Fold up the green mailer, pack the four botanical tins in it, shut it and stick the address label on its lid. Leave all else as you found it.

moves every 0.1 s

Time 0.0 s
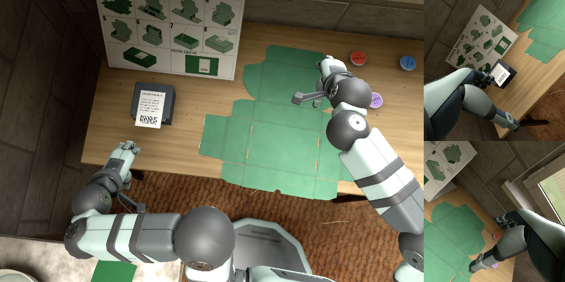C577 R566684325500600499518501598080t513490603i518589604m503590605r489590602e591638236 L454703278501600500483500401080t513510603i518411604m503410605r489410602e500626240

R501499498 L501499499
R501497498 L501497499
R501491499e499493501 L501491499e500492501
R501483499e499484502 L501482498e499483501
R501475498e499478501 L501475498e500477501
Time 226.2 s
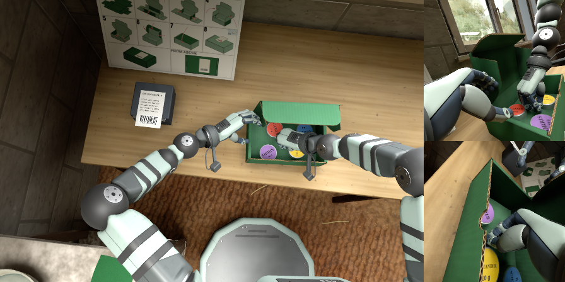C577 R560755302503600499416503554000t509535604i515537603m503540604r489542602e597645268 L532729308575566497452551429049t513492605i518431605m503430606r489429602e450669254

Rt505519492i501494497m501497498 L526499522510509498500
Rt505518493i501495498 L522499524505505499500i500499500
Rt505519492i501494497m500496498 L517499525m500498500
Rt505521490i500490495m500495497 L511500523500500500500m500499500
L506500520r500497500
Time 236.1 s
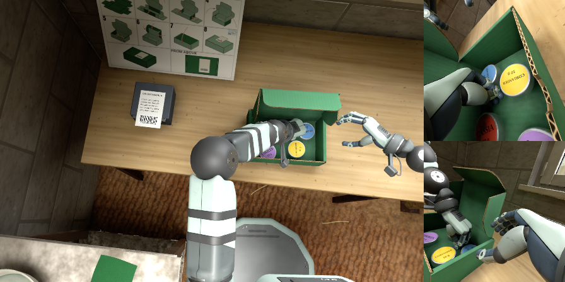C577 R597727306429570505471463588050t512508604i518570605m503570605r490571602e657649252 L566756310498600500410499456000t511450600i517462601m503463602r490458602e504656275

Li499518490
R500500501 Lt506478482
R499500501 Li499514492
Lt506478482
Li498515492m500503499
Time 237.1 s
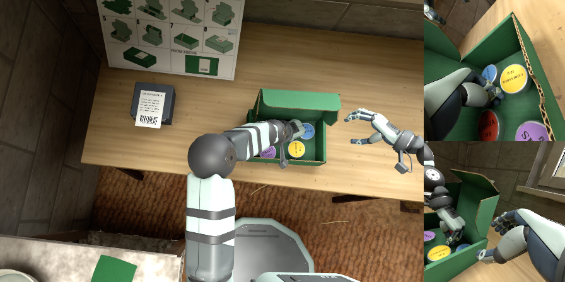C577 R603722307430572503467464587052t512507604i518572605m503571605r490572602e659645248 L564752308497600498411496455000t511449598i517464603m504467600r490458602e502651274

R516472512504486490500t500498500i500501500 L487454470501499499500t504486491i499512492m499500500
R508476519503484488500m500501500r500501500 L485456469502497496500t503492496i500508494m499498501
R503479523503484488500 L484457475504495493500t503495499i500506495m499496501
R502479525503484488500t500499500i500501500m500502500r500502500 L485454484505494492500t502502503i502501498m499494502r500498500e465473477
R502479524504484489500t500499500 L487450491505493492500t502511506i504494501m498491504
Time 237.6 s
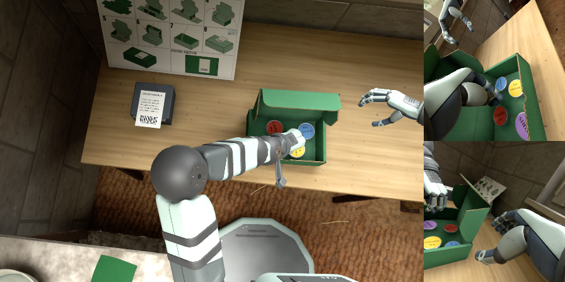C577 R609710317446584491438468572055t512506604i518573605m503573605r490574602e652639251 L558728296505600504414507450000t509449599i516464601m504466599r490458602e487631263

R502479523504484489500t500498500i500502500 L489448496505493492500t501522507i503487501m497486504r500495500
R500479523504484488500 L491447500506494492500t499519506i503491501m498490504r500498500
R495480523504484488500t500498500i500502500m500501500r500501500 L493448505506494491500t498520505i502490501m498488503r500495500
R487482521504484488500 L496450510505493491500t498519505i502493502m498491504r500498500
R478488515504485489500m500502500r500502500 L499455519505493492500t497521506i502491501m498489503r500495500
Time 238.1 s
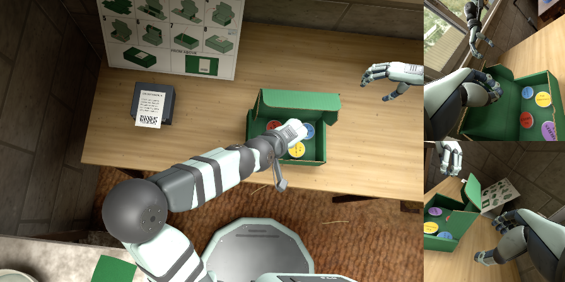C577 R609701328466593485417478551058t512504604i518575605m503575605r490575602e645647260 L554703297518597515422523442000t512455602i520457600m502457602r490452602e474620248

R471492510504485489500t500499500i500501500 L501463528505494492500t498514504i501496501m499494502r500499500
R467496505504484488500t500498500i500502500m500502500r500502500 L502484537504496494500t500508502i500495501m501494500r500496500
R465498503504484488500t500499500i500501500 L501502540502498497500t501506500i500493502m501493500r500495500
R463500502503486489500t500498500i500502500m501502500r500502500 L501507527501499499500i499494502r500495500
R460502501503488491500r500501500 Lt501503499
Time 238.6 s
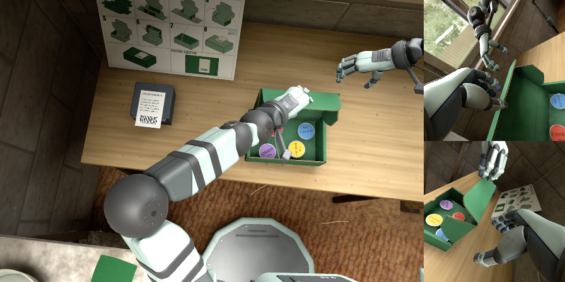C577 R593699333493599485402496522062t512502604i518577605m503577605r490578602e629650268 L555694315526594522429534438019t510476607i521445603m502444604r489446603e475622251

R454506499502493495500t500497500i500502500m500502500r500502500 L500499498i498499501m501500501
R449513499t500499500r500501500 Lt501501499i498500501
R451525498t500497500i500502500m500502500r500503500
R458531498r500502500 Lt501500499
R476521498 Lt501500499i499501501
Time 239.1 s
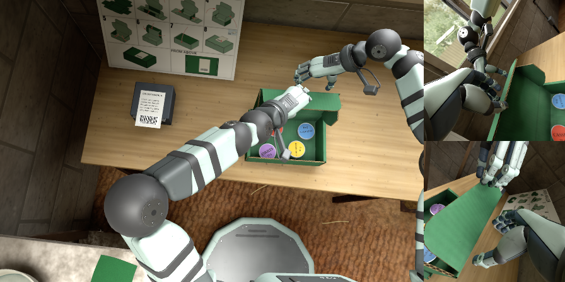C577 R569708334498599486401501515069t512498604i518580605m503580605r490581602e613654272 L555694315526594523429534438021t511477605i519444605m503444605r489444603e475622251

hold
R501499497
hold
hold
hold
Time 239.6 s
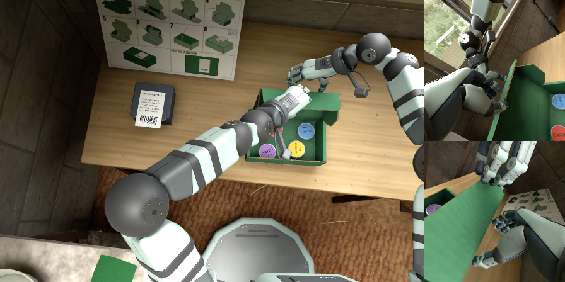C577 R567710333498599486401500516070t512498604i518580605m504580605r490581602e612654272 L555693315526594523429534438020t512477605i518445606m503444605r489444603e475622251

hold
R501499497 L501500499
R501499496
R501499496
hold
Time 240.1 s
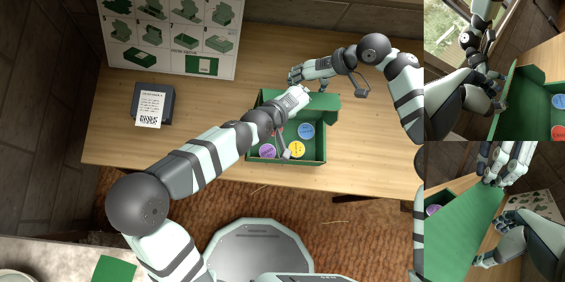C577 R567710333498599486401500515070t512498604i518580605m504580605r490581602e612654272 L555694315526594523429534438020t512477605i518445606m503444605r489444603e475622251

L501500499
hold
L500503498
L500509495
L500516493
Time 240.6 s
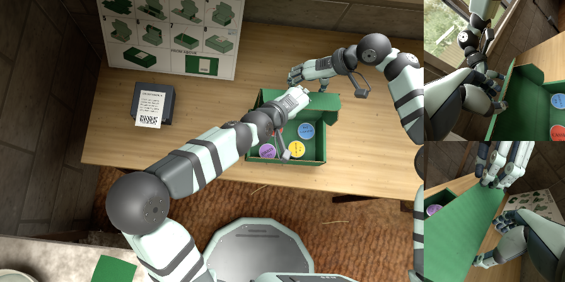C577 R567710333498599486401500516070t512498604i518580605m504580605r490581602e612653272 L555695314526594523429534438020t512477605i518445606m503444605r489444603e475623252

L499518492e497511509
R500499496 L499518492
R499498491 L499518493
R499498485 L500517491i500500499
R499500482501500500500 L500512487
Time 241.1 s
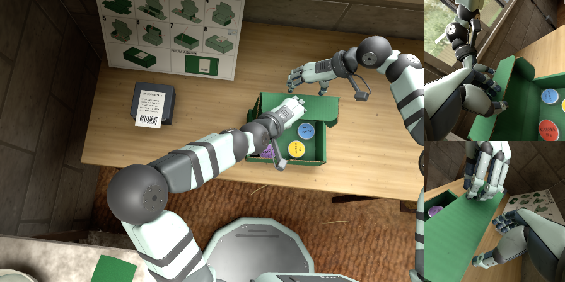C577 R567709331498599486401500516070t512498604i518580605m504580605r490581602e612649270 L555704311526594523429534438020t512477605i518444606m503444605r489444603e474627256

R499503482502500500500 L499508483m501500501
R499506483502500500500 L499508482
R499508485502500500500 L499509483
R499509487502500500500 L499510484
R500509487503500499500 L499511485r500500499
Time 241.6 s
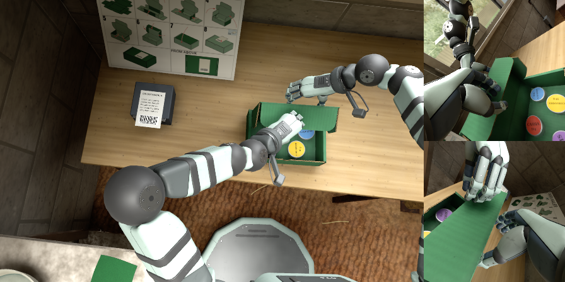C577 R566713323498599490401500516070t512498604i518580605m504580605r490581602e609638266 L555709302526594523429534438020t512477605i518444605m504444606r489444602e473628255

R500509488503500499500t501501500 L499512485
R500509489 L499512485
R500511490502500500500 L499512486
R500511490502500500500t502500500 L500512488
R500511491503500500500t503500500 L500513488r500500501
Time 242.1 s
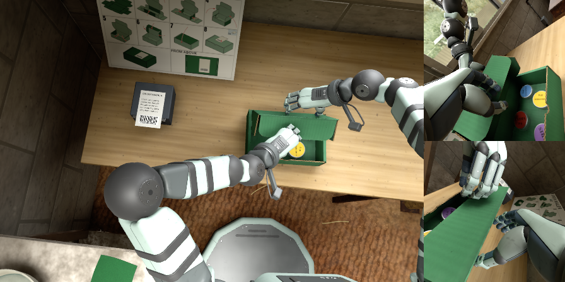C577 R566717318499600494401500516069t511498604i518580605m504580605r490581602e605634264 L554715296526594523429534438020t512477605i518444605m504444606r489444601e472631257

R500511493503500500500 L500514488r500499501
R500512494502500499500t504501501 L500515488
R500510495502500499500t504501501 L500512491
hold
hold
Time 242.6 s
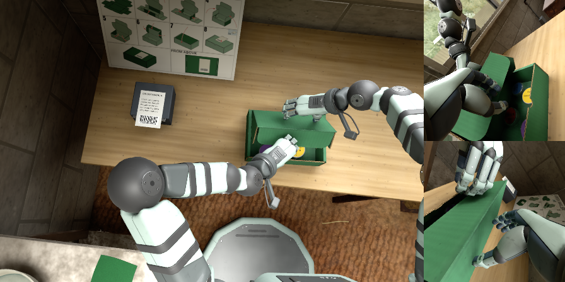C577 R566723316501600498401501515070t512497604i518580605m504580605r490581602e602634263 L554721291526594523429534438020t512477605i518444605m504444606r490445602e472636260

L501500500r500498501
Rt504501500
R500498499499500501500 L501497502
R500493501498500501500 L501489506
R500487503497500501500 L501483510
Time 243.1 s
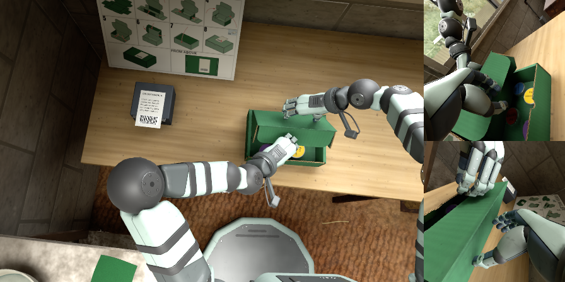C577 R566722316500600497401501515070t513498604i518580605m504580605r490581602e602634264 L554720292526594523429534438020t512477605i518444605m504444606r490445602e472635259

R501485505497500501500 L501482512
R501485507498500501500i500501500 L501484513r499498501
R501486509498500501500 L502485514
R501486510497500501500 L502485515
R501488510497500501500 L502486515
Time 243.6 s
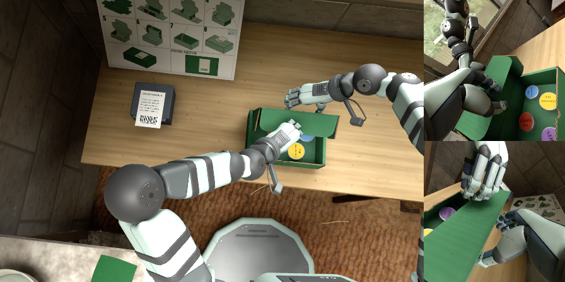C577 R566715321499600492401500515069t514498604i518581605m504580605r490581602e607636265 L554712299526594523429534438020t512477605i518444605m504444606r489444603e473629256

R502491508498500500500 L501486512
R501495504t499500500 L500484505e498495494
Rt498500500 L500481501r500499500e497493492
R500499498 L500479501
L500482494498500502500t501499500m500501500r500501499
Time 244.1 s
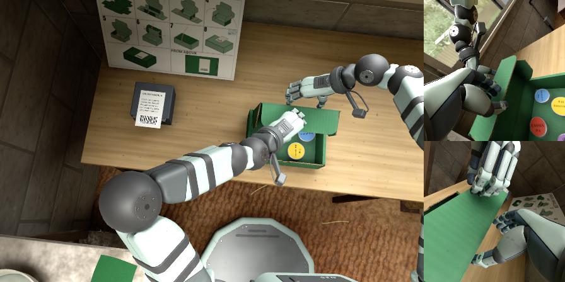C577 R566712323499599490401500515069t514498604i518581605m504580605r490581602e609639266 L554703303526594523429534438020t512477605i518444605m504444606r489443603e472625252

Rt499500500 L500489473495501507500
L499499458492503510500i500501501r500502500
L496512457491503512500
L493526469491503512500i500501500
L492539486490503512500
